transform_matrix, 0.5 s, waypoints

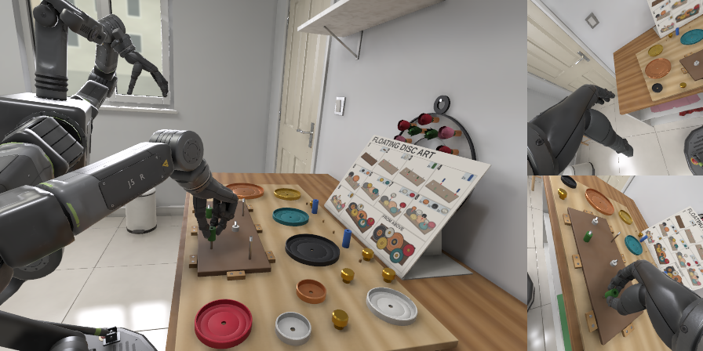R 338 -329 74, 1 -2 -100, 87 49 0, 9, tips 15 33 124, 23 57 125, 6 58 125, -10 43 56, -22 41 51. L 279 248 348, 0 0 -100, -100 0 0, 96, tips 15 12 123, 21 -106 124, 4 -106 125, -13 -107 122, -28 -104 102. Base. Camera 158 -883 372, 46 84 -27, 89 -46 7
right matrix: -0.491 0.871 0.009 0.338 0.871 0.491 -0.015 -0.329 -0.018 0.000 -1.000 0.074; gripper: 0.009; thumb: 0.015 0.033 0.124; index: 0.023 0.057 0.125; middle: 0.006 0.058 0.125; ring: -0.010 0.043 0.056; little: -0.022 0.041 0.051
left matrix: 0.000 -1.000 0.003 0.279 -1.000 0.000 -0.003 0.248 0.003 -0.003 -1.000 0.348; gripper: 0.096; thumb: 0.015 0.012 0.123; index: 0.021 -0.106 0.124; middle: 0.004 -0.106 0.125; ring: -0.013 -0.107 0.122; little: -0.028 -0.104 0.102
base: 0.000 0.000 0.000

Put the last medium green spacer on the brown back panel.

right matrix: -0.491 0.871 0.009 0.338 0.871 0.491 -0.015 -0.329 -0.018 0.000 -1.000 0.060; gripper: 0.000; thumb: 0.015 0.044 0.122; index: 0.023 0.055 0.124; middle: 0.006 0.050 0.121; little: -0.021 0.041 0.051
left matrix: 0.000 -1.000 0.002 0.279 -1.000 0.000 -0.004 0.248 0.004 -0.002 -1.000 0.348
